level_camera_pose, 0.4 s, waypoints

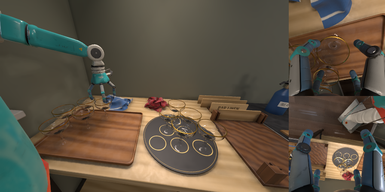R 282 -59 -20, 0 100 0, -74 0 67, 126, tips 0 -73 123, 72 0 123, 0 72 123, -72 0 123. L -223 221 478, 0 100 1, 91 0 42, 98, tips 0 56 123, 55 0 124, 0 -56 124, -56 0 124. Head 42 25. Camera 380, 0 42 91, 100 0 0
R571485245500600500426500567126t500500500i500500500m500500500r500500500 L444555369500600501591500542098t500500500i500500500m500500500r500500500 E500500

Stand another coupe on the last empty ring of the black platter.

L441557370500600501590500544099
